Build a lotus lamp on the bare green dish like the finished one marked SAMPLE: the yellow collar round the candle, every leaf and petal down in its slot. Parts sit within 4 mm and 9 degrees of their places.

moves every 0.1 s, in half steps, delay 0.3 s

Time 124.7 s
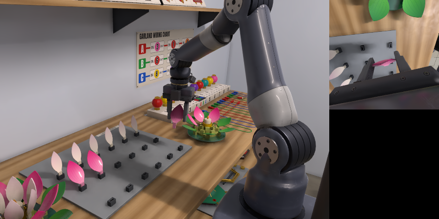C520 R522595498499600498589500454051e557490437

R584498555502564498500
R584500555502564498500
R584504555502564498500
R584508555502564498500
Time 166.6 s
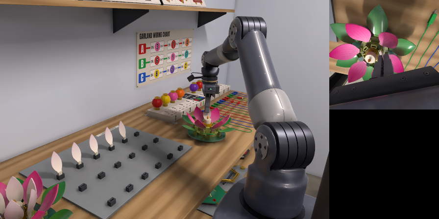C520 R553603541501600494506506600007e566511468

R502496500
R502482498
R497462496
R486436492
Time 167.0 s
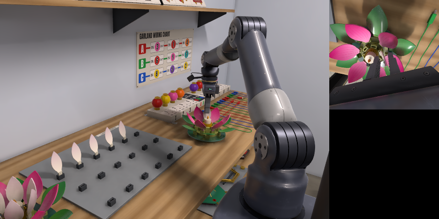C520 R553603541501600494506506600022e566511468

R466426484500504500500
R426442468502510502500
R393468454503514504527
R378484448503518504500
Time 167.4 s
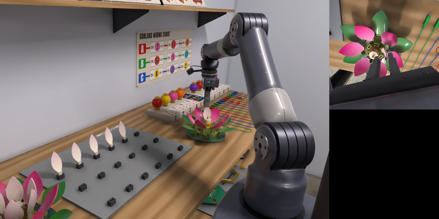C520 R549591539501600494507506600022e565507464

R376494447503522504500
R376500447503522506500
R377504447503522506500
R376508447503522506500
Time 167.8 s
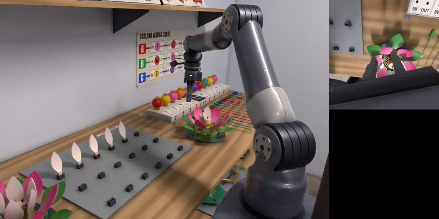C520 R524586529498600497520504598045e555502456

R376512447505522505500
R378516448505522503500
R380518450505522503500
R385524451505522505500
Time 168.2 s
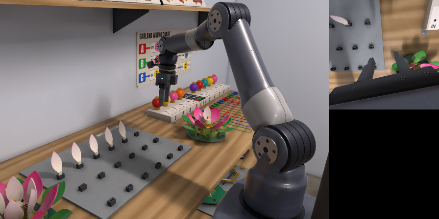C520 R497588518494600501536502593049e545503451

R393530454503518506500
R415532464503512504500
R438534473502508502500
R466530484
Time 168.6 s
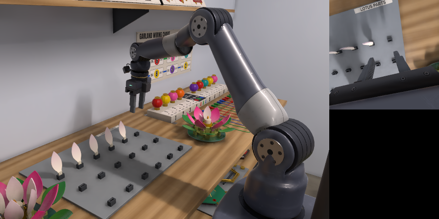C520 R471594507492600505550500587049e532508447

R489522494
R500510498
hold
hold
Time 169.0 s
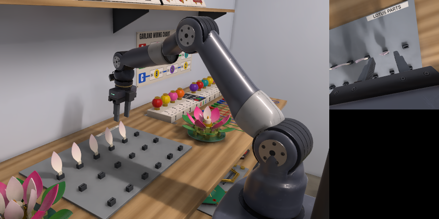C520 R462600503492599506553499585049e526512447

hold
hold
R502498502
R504498501
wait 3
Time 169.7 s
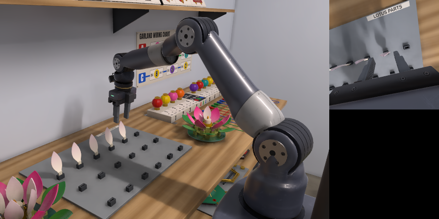C520 R462601503492599506553499585049e526512447

R502506500
R502518500
R502534500
R502544498
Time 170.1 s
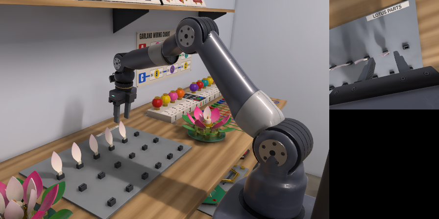C520 R462602503492599506553499585049e526513447

R502546498
R502542500
R502530500
R502516500500500502481
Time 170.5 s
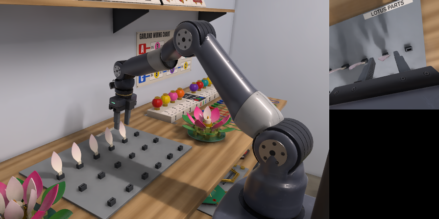C520 R462611503492599506553499585049e524516449

R502508500
hold
hold
R502498498
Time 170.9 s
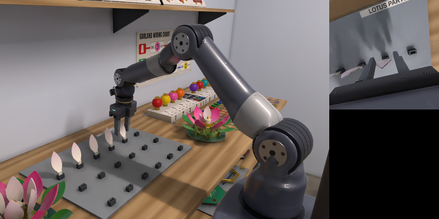C520 R462615504491599506553500585037e523517450

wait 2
R502494500
R502488500
R502478500
R504468499500498500500
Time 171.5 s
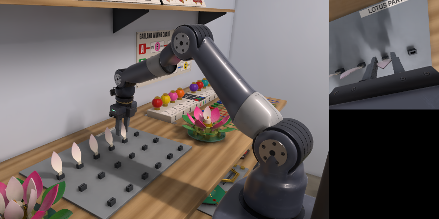C520 R462615503491599506553499585034e523517450

R515458503
R530454508500494500500
R556452516500484500500
R580452521500472500500
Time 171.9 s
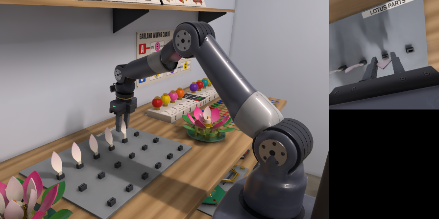C520 R463609504491599506552499585034e525514448

R599456526500464502500
R610460530500458502500
R618464532500454502500
R618470530500454500500
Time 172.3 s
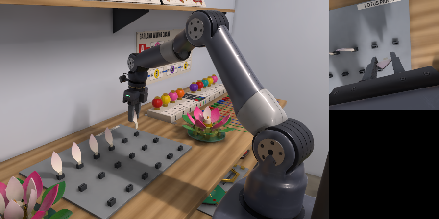C520 R479599508489599505535499594034e536505448

R618476530500454500500
R618482530500454500500
R620488532500454502500
R618494530500456502500
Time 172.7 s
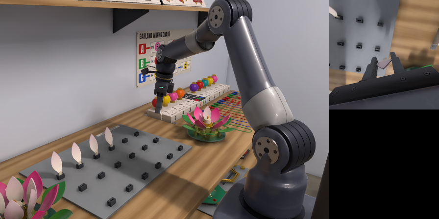C520 R505593515487599501501499600034e550499448

R616506530500458500500
R607520528500462500500
R582538523500472500500
R554548514500484500500
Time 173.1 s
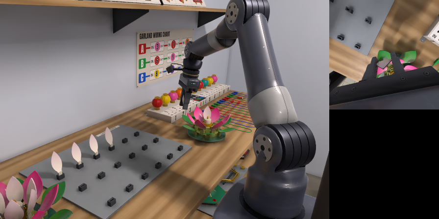C520 R530592522487599496469499595034e562497451

R525544505
R508530500
R500516498
hold
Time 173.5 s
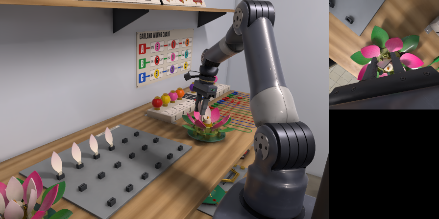C520 R543601526487599494456500590034e566501457

R500498498500498500500
hold
hold
hold
